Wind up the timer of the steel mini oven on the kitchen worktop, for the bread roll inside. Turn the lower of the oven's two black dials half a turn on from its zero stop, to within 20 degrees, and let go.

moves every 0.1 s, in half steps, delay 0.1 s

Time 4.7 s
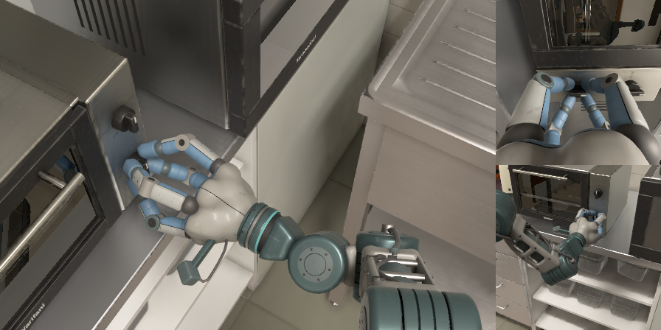C557 R464691371415500552539434564023t500477656i521500657m500519657r479500657e534647297

R500502498445500535500m500467478
R500502498426500545500
R500502498415500553500
R500500498409500556500
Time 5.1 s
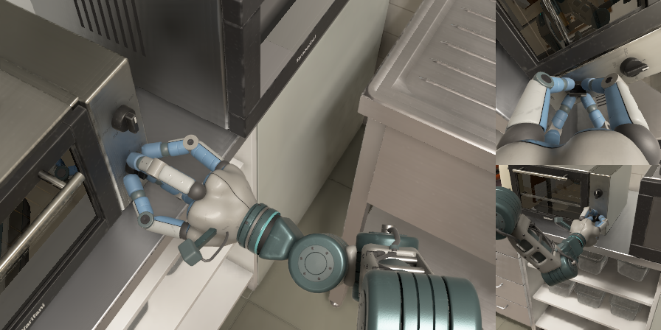C557 R464691371415500553552485584023t500477656i521500657m500520657r479500657e534645301

R500500498406500558500
R500500498406498558500
R500500498406498558500
R500500498406500558500e502492520
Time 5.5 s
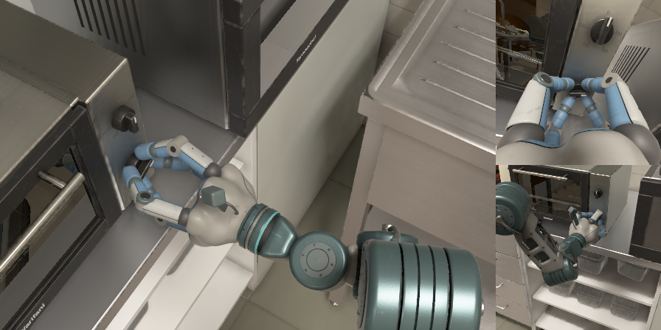C557 R464691371415500552542560568023t500477656i521500657m500519657r479500657e535642307

R500498498406500558500
R500498498406500558500
R500498498406500558500
R500498498406500558500e503494514
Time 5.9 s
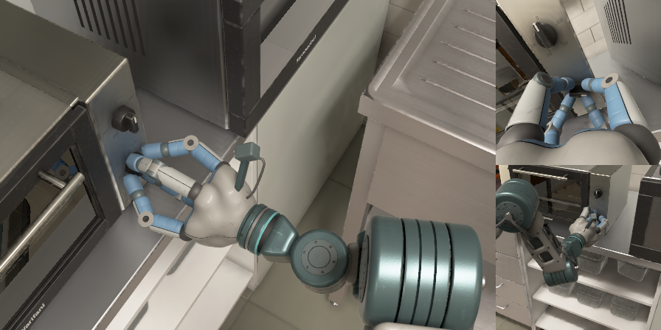C557 R464691371415500552507599511023t500477656i521500657m500520657r479500657e535640312

R500498498408500558500e501498506
R500498498415500553500e500500500
R500496500424500545500e500498500
R500498500440500537500
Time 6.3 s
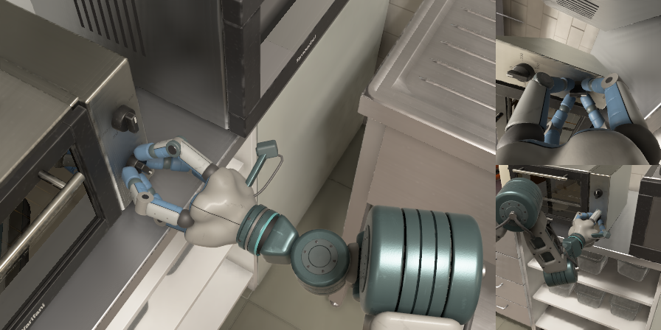C557 R464691371414500552475587458023t500477656i521500657m500520657r479500657e535640313

R500498500459502526500e498500500
R500498500477502514500
R502498500491500505500
hold
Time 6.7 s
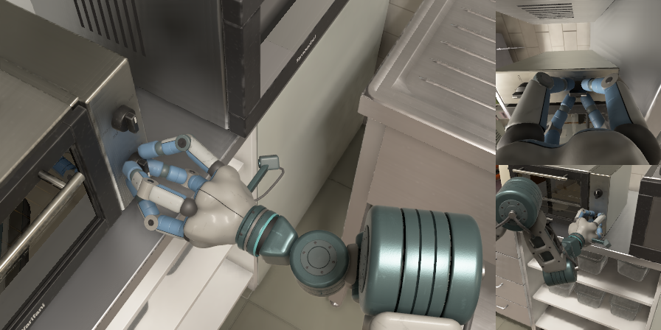C557 R464691371415500552462568437023t500477656i521500657m500519657r479500657e535640313

R500498500500500500500
hold
hold
hold
hold
